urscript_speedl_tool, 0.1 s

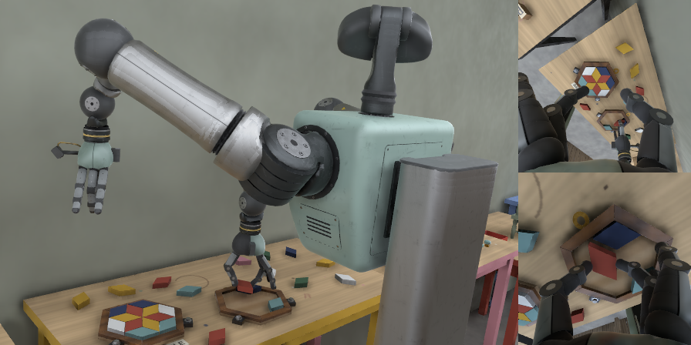R 15 591 1322, 0 100 1, 98 0 21, 34, tips 0 -28 145, 23 79 145, 0 24 146, -23 78 145. L -357 344 1142, 0 100 0, -15 0 99, 47, tips 0 34 145, 23 -103 129, 0 -31 147, -23 -103 129. Base. Camera 646, 2 20 98, 100 -10 0

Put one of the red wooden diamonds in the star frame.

speedl(in_tool([0.002, -0.001, 0.012, 0.00, 0.00, 0.00]), a=5) # right
rq_move(216) # right
set_thumb([0.000, 0.000, 0.000]) # right
set_index([0.000, 0.000, 0.000]) # right
set_middle([0.000, 0.000, 0.000]) # right
set_ring([0.000, 0.000, 0.000]) # right
speedl(in_tool([0.000, 0.000, 0.000, 0.00, 0.00, 0.00]), a=5) # left
rq_move(160) # left
set_thumb([0.000, 0.000, 0.000]) # left
set_index([0.000, 0.000, 0.000]) # left
set_middle([0.000, 0.000, 0.000]) # left
set_ring([0.000, 0.000, 0.000]) # left
set_base([0.000, 0.000, 0.00])
